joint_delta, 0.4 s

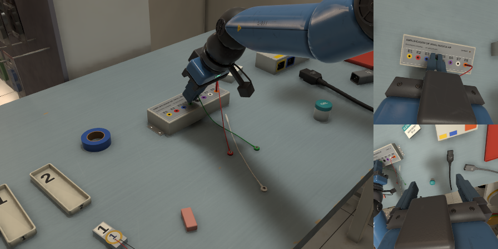R joints -10 29 85 0 -114 10, 584 -124 286, 0 0 -100, 0 -100 0, 94. L joints -8 15 58 -12 -42 22, 620 171 63, 54 7 -84, 13 -99 0, 4. Torso joints 831. Camera 21 612 486, 67 -48 -56, -58 -81 0

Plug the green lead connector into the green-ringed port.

R500502497500501500500 L501508469497519504496
